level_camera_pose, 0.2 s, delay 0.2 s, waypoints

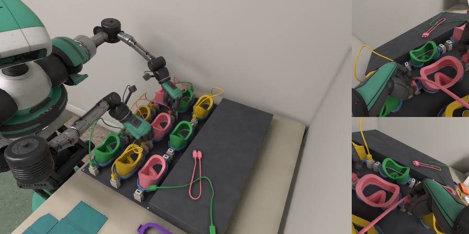R -115 727 674, 13 97 22, 85 1 -53, 3, tips 16 33 124, 17 58 125, 7 45 63, -10 43 56, -22 42 51. L -22 726 834, -12 97 -20, -87 0 50, 2, tips 17 -34 124, 24 -58 125, 6 -45 63, -10 -43 56, -22 -41 51. Base. Camera 740, 0 67 74, 100 0 0
R471682419513597522585501447003t500500500i500500500m500500500r500500500l500500500 L494682459488597480413500550002t500500500i500500500m500500500r500500500l500500500 B500500500

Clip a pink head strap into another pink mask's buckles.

R472684418511597523584503446000t502523491i503476489m500499500r500499500l501499501 L495683459487597481413498549000t501476490i496520492 B501500500
